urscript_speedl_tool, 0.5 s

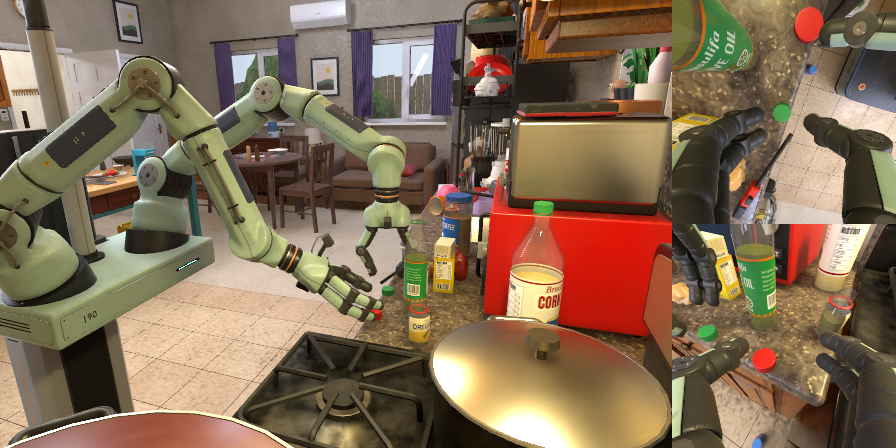R 56 429 880, 85 52 6, 5 2 -100, 87, tips 0 -56 177, 15 54 178, -15 54 178. L 116 423 1030, 0 100 0, -100 0 3, 48, tips 0 36 177, 15 -34 178, -15 -34 178. Camera 497, -1 28 96, 100 3 0

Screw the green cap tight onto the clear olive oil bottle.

speedl(in_tool([0.042, -0.003, -0.018, -0.02, 0.01, 0.00]), a=5) # right
rq_move(107) # right
set_thumb([0.000, 0.000, 0.000]) # right
set_index([0.000, 0.000, 0.000]) # right
set_middle([0.000, 0.000, 0.000]) # right
speedl(in_tool([0.000, 0.000, 0.000, 0.00, 0.00, 0.00]), a=5) # left
rq_move(174) # left
set_thumb([0.000, 0.000, 0.000]) # left
set_index([0.000, 0.000, 0.000]) # left
set_middle([0.000, 0.000, 0.000]) # left
